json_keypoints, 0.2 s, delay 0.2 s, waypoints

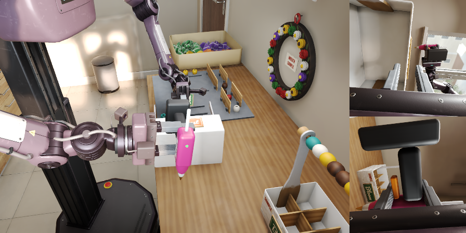R 484 -245 291, 91 38 -15, 14 4 99, 50. L 416 68 150, 26 -97 0, 0 0 100, 30. Base. Camera 569 -672 656, -20 79 -57, 98 22 -5
{"right": {"points": [374.8, -290.4, 308.9, 479.3, -246.0, 256.4, 489.4, -243.2, 325.6]}, "left": {"points": [385.0, 183.5, 149.2, 416.2, 67.6, 174.5, 416.0, 67.5, 124.6]}, "base": [0.0, 0.0, 0.000]}

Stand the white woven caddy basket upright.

{"right": {"points": [374.1, -289.9, 309.5, 479.0, -245.8, 258.6, 488.5, -243.1, 325.5]}, "left": {"points": [385.2, 181.4, 149.8, 416.4, 65.5, 174.5, 416.2, 65.4, 125.5]}, "base": [0.1, -0.5, -0.001]}
